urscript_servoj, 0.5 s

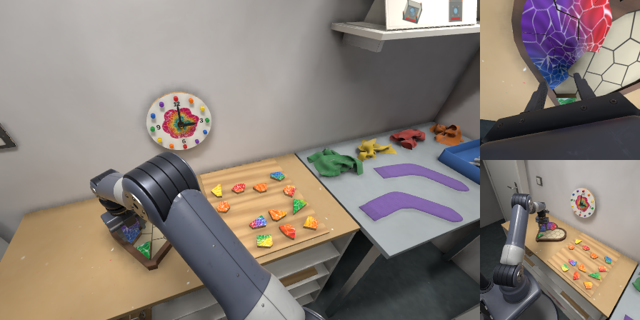R joints -34 57 58 0 65 6, 541 326 57, -1 0 -100, 47 -88 0, 55. Torso joints 472. Base. Camera 22 126 709, 73 -26 -63, -34 -94 0
servoj([-0.5934, 0.9958, 1.0099, 0.0016, 1.1417, 0.1041])
rq_move(128)
set_torso([0.472])
set_base([0.000, 0.000, 0.0000])

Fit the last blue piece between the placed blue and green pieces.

servoj([-0.4141, 0.8984, 1.1605, 0.0016, 1.0902, 0.0850])
rq_move(60)
